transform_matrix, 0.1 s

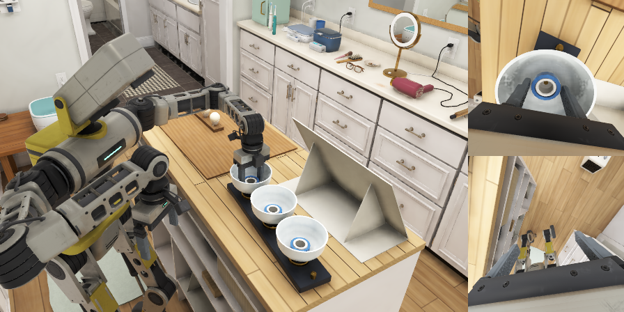R 360 -161 211, 0 0 -100, 0 -100 0, 110. L 414 284 88, 0 0 -100, 55 83 0, 60. Base. Camera 789 -708 881, -34 76 -55, 92 40 0
right matrix: 1.000 0.000 0.001 0.360 0.000 -1.000 0.000 -0.161 0.001 0.000 -1.000 0.211; gripper: 0.110
left matrix: -0.835 0.551 0.000 0.414 0.551 0.835 -0.001 0.284 -0.001 -0.001 -1.000 0.088; gripper: 0.060
base: 0.000 0.000 0.000

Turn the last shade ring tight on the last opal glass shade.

right matrix: 1.000 -0.001 0.001 0.360 -0.001 -1.000 0.001 -0.161 0.001 -0.001 -1.000 0.211
left matrix: -0.995 0.103 0.004 0.413 0.103 0.995 0.002 0.284 -0.004 0.002 -1.000 0.088
